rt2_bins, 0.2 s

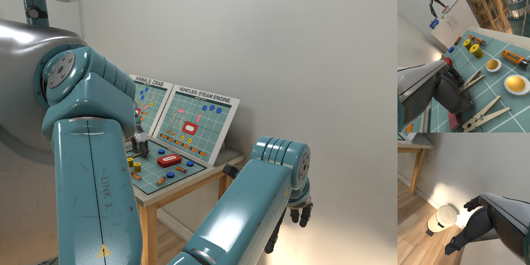R 350 -444 884, 0 0 -100, 100 0 0, 96, tips 15 -12 123, 21 106 124, 4 106 125. L 481 288 741, 0 0 -100, -2 100 0, 13, tips 18 -27 106, 18 -66 107, 6 -44 68. Base. Camera -80 -613 1242, 67 66 -34, 71 -70 4

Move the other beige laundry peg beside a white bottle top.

0 128 128 128 128 128 128 0 128 128 128 128 128 128 128 128 128 128 128 135 128 128 128 220 128 127 127 128 128 128 128 128 131 128 128 128
